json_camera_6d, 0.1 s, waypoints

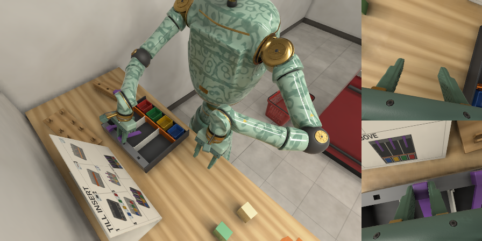R -263 78 894, -26 76 59, -72 -56 40, 23. L 87 151 777, -25 77 59, -73 -55 41, 60. Base. Camera 857, 2 -61 -79
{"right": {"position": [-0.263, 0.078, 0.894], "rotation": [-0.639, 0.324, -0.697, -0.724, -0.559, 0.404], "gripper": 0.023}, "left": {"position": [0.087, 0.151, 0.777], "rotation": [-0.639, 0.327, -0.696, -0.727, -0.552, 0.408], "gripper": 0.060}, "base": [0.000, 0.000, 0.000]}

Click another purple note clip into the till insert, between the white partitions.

{"right": {"position": [-0.263, 0.081, 0.901], "rotation": [-0.639, 0.324, -0.698, -0.726, -0.555, 0.407], "gripper": 0.000}, "left": {"position": [0.087, 0.151, 0.776], "rotation": [-0.635, 0.330, -0.699, -0.732, -0.545, 0.408], "gripper": 0.060}, "base": [0.000, 0.000, 0.001]}
